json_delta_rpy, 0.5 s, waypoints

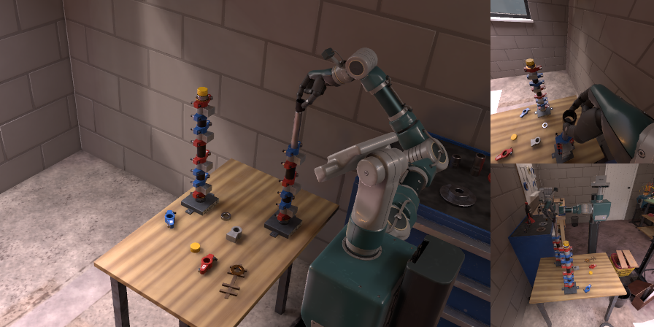R 474 -477 498, 29 41 -86, 82 -57 1, 14, tips 15 27 124, 15 66 125, 6 45 63, -11 42 56, -22 41 51. Base. Camera -185 825 1248, 45 -69 -57, -81 -58 6

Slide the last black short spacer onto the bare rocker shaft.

{"arm": {"position": {"x": 1.8, "y": 3.5, "z": -68.2}, "rotation": {"roll": 0.1, "pitch": -0.1, "yaw": 0.0}, "grip": 0.00, "thumb": {"thumb_x": 1.9, "thumb_y": 18.2, "thumb_z": -5.7}, "index": {"index_x": 2.8, "index_y": -18.1, "index_z": -5.9}, "middle": {"middle_x": 0.0, "middle_y": 0.0, "middle_z": -0.1}, "ring": {"ring_x": -0.2, "ring_y": 0.3, "ring_z": -0.4}, "little": {"little_x": 0.8, "little_y": -0.9, "little_z": 0.8}}, "base": {"forward": 0.0, "left": 0.1, "turn_left": 0.0}}
